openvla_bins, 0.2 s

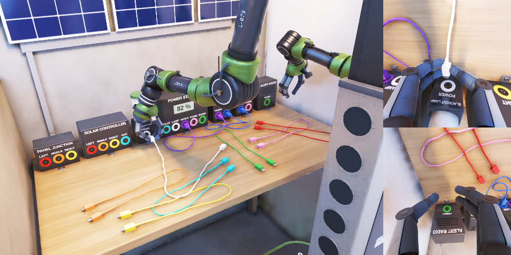R 423 -151 1268, -4 82 58, -88 24 -40, 31, tips 0 -24 145, 12 23 146, -12 23 147. L -154 37 1131, 11 83 55, -90 32 -29, 10, tips 0 12 143, 12 -15 146, -12 -15 147. Base. Camera 584, -4 -89 -45

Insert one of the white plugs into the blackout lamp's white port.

128 128 128 128 128 128 62 128 128 128 128 128 128 128 128 128 126 129 131 128 127 128 0 128 128 128 128 128 128 128 128 128 128 128 128
